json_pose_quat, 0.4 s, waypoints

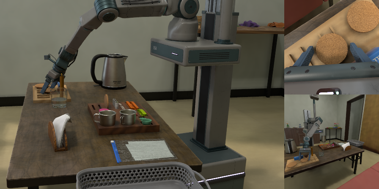R 653 -324 34, 40 -30 -87, -62 -79 -1, 92. Base. Camera 985 1555 512, -41 -88 -26, -91 41 4
{"arm": {"position": [0.653, -0.324, 0.034], "rotation": [0.081, 0.913, -0.315, 0.247], "gripper": 0.092}, "base": [0.000, 0.000, 0.000]}

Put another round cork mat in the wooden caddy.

{"arm": {"position": [0.654, -0.324, 0.034], "gripper": 0.072}}
